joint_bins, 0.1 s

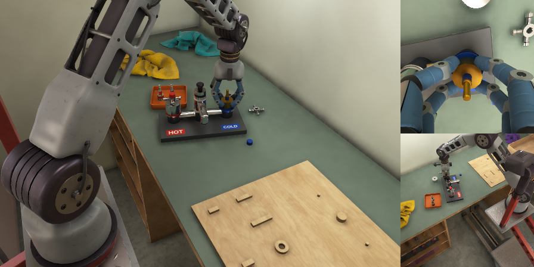R joints -29 41 90 0 50 56, 831 296 82, 0 0 -100, 89 -46 0, 18, tips 19 -17 145, 18 17 146, -18 17 146, -18 -17 146. Torso joints 393. Base. Camera 348 -484 690, 34 69 -64, 90 -44 -1

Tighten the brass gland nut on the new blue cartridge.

127 128 128 126 128 171 5 128 130 127 128 126 126 128 126 127 128 130 126 128 128 128 128
